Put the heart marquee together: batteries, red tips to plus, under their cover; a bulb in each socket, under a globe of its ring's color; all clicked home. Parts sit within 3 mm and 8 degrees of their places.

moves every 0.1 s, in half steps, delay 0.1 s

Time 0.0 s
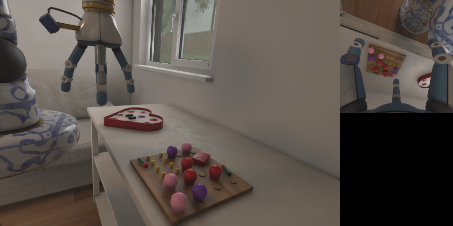C516 R465519346500600500465500594142t500418647i571541647m429541647e393425369

hold
R501502502500510500500t500506500i495497500m505497500
R504506505500528500500t500512500i490494500m510494500
R506512511500546500500t500511500i490494500m510494500
R506516515500560500500t500509499i491495499m509495499
R509520518500568500500t500506500i491495500m509495500
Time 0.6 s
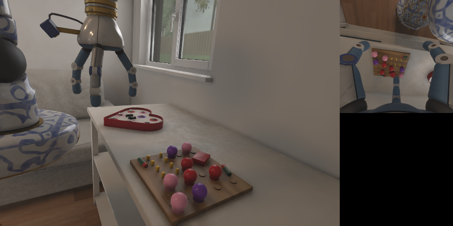C516 R466521348500600500490500599124t500430647i561535647m439535647e394425368

R513524521502570499500t500505500i490495500m510495500
R514526522502570499500t500506500i490494500m510494500
R512526523500570500500t500507500i490494500m510494500
R511526522500572500500t500508500i490494500m510494500
R511526522500572500500t500508500i490494500m510494500
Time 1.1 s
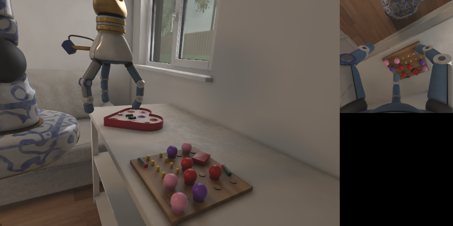C516 R469527353500600500553500585096t500440647i546527647m454527647e399425368

R512528523502570499500t500508500i490494500m510494500
R512526523502570499500t500508500i490494500m510494500
R512526523500570500500t500509500i489494500m511494500
R512526523500570500500t500510500i489494500m511494500
R511526522502570499500t500512500i489494500m511494500
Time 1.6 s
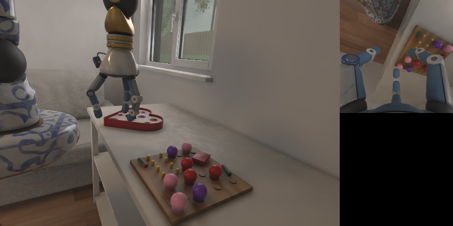C516 R473536360499600500596501528060t500454647i530517647m470517647e406426367

R511526522502570499500t500512500i495497500m505497500
R512526523500570500500t500512500i495497500m505497500
R512526523500570500500t500513500
R514526522502570499500t500505498i491495497m509495497
R511526522502570499500t500517493i476486487m524486487
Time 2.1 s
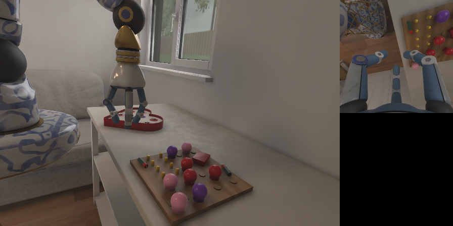C516 R476543367500600500593500463035t500472646i521512647m479512647e414427367

R512526523500570500500t500501500i499499500m501499500
R512526523500572500500t500509498i493496497m507496497
R512526523500572500500t500495504i513508506m487508506
R511524522502570499500t500497502
R511526522502570499500
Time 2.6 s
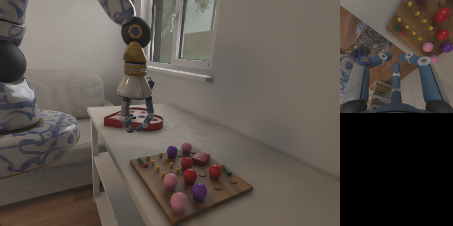C516 R479550372499600500556500417021t500478645i515509644m485509644e421429368

R512526523500570500500
R512526523500570500500
R511526522500570500500i501500500
R510528520500570500500
R510530517500570500500e528514514
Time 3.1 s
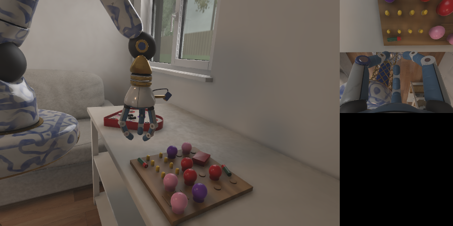C516 R482557378499600500493500400034t500475647i521513646m479513646e428432373

R509532516502570499500
R506534511502570499500
R503532508500568500500
R502528503500564500500
R501520502500548500500
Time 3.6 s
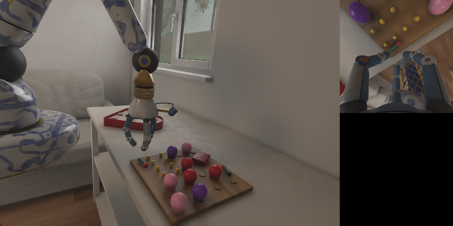C516 R484566381500600500434500425034t500475647i522512646m479513646e436437378

R500514500500530500500
R500510500500516500500
R498506501
R500504500
hold
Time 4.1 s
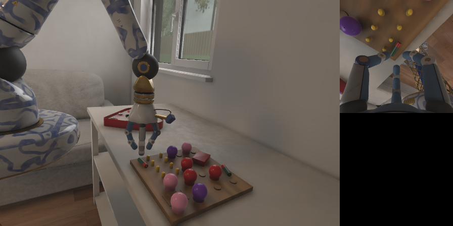C516 R484569382500600500420500441034t500475647i522512646m479513646e439439381

R500502500
hold
hold
R500502500
R502522499t500505500i496498500m504497500
R500544497
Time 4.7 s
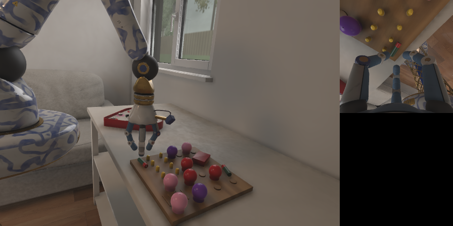C516 R484571381500600500420500440032t500476647i521512646m479512647e440440381

R502550499t500505500i496498500
R500540500t500505500i496498500m504498500
R500526500t500505500i496498500m504498500
R500514500t500505500i496497500m504498500
Rt500503500i496497500m504497500
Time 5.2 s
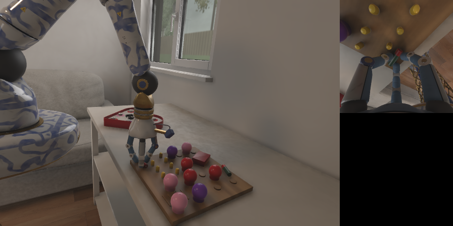C516 R485581381500600500420500440019t500484647i515509647m485509647e447445382

Rt500499500i496497500m504497500
Ri495497500m505497500
Ri495496499m505496499
R500502500i495496499m506496499
R500502500t500502499i495496499m501498499
